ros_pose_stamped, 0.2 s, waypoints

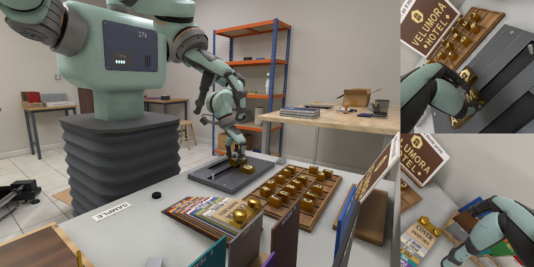R 467 -86 250, 0 0 -100, 100 0 0, 81, tips 13 -10 103, 18 89 104, 3 90 105. L 323 212 46, -12 1 -99, -99 1 12, 11, tips 13 -23 104, 14 -56 105, 5 -37 53. Base. Camera 713 -421 303, -64 74 -22, 76 65 0
right_pose: {position: {x: 0.4674, y: -0.0856, z: 0.2503}, orientation: {x: -0.707, y: -0.707, z: 0.001, w: 0.000}}
right_gripper: {position: 0.0806}
right_thumb: {thumb_x: 0.0126, thumb_y: -0.0103, thumb_z: 0.1033}
right_index: {index_x: 0.0178, index_y: 0.0890, index_z: 0.1043}
right_middle: {middle_x: 0.0034, middle_y: 0.0896, middle_z: 0.1053}
left_pose: {position: {x: 0.3230, y: 0.2124, z: 0.0461}, orientation: {x: 0.703, y: -0.708, z: -0.045, w: 0.037}}
left_gripper: {position: 0.0110}
left_thumb: {thumb_x: 0.0132, thumb_y: -0.0231, thumb_z: 0.1040}
left_index: {index_x: 0.0135, index_y: -0.0560, index_z: 0.1048}
left_middle: {middle_x: 0.0055, middle_y: -0.0374, middle_z: 0.0531}
base: {forward: 0.0000, left: 0.0000, turn_left: 0.000}

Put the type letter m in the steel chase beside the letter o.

right_pose: {position: {x: 0.4675, y: -0.0857, z: 0.2502}, orientation: {x: -0.707, y: -0.707, z: 0.002, w: 0.000}}
left_pose: {position: {x: 0.3231, y: 0.2136, z: 0.0407}, orientation: {x: 0.710, y: -0.702, z: -0.046, w: 0.034}}
left_gripper: {position: 0.0000}
left_thumb: {thumb_x: 0.0142, thumb_y: -0.0346, thumb_z: 0.1010}
left_index: {index_x: 0.0148, index_y: -0.0449, index_z: 0.1018}
left_middle: {middle_x: 0.0055, middle_y: -0.0370, middle_z: 0.0534}
